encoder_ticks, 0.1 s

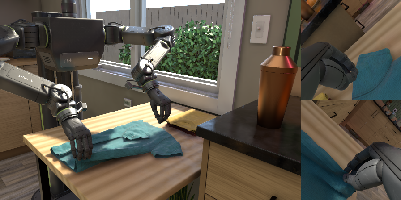R joints 82 58 -116 113 16 -52 95, 532 -242 51, 18 0 -98, 98 -4 18, 0, tips 14 36 103, 17 49 106, 3 47 105, -11 43 103, -23 44 92. L joints 92 24 -115 97 43 -60 93, 576 45 99, 7 0 -100, -100 4 -7, 0, tips 13 -41 101, 18 -46 105, 3 -44 104, -11 -42 102, -23 -44 91. Torso joints 701. Base. Camera 1117 -579 421, -66 70 -28, 72 69 2
2979,2705,733,3329,2226,1456,3133,0,14,36,103,17,49,106,3,47,105,-11,43,103,-23,44,92,3093,2316,742,3156,2534,1363,3109,0,13,-41,101,18,-46,105,3,-44,104,-11,-42,102,-23,-44,91,701,0,0,2048

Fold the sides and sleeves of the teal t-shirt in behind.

2966,2720,736,3354,2183,1440,3155,0,15,48,98,17,38,102,3,43,103,-11,42,103,-23,44,92,3105,2333,734,3221,2513,1332,3149,0,13,-36,105,18,-43,106,3,-41,105,-11,-40,102,-23,-42,91,702,0,0,2048
